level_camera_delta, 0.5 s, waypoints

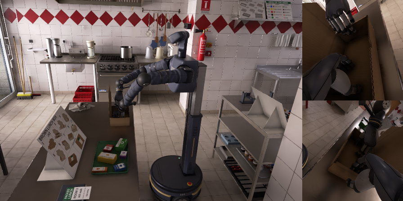R -248 799 1767, 0 100 0, 8 0 -100, 22, tips 15 29 124, 20 66 125, 4 67 125, -12 66 121, -27 70 109. L -233 842 1592, 0 100 0, 58 0 -82, 52, tips 15 -13 125, 21 -80 125, 4 -81 126, -13 -81 121, -27 -83 110. Base. Camera 1740, 1 38 93, 100 -3 0

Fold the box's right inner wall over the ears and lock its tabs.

R501462515491499499504t500497500i500501500m500501501r500501501l500500500 L500505499500500500498t498498499i500499500m499501500r500500500l500500500 B500500500
